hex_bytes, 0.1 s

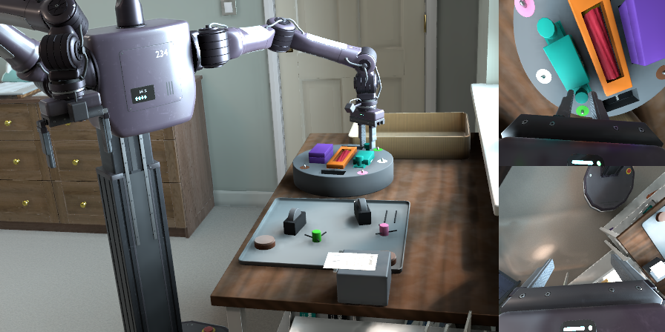R -379 378 1244, 0 100 0, 81 0 59, 110. L 336 670 2044, 0 100 0, -62 0 79, 31. Base. Camera 778, -3 33 94, 100 9 0

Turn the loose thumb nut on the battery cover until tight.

80080080080080080000080280A8037F98087F5B76800800800
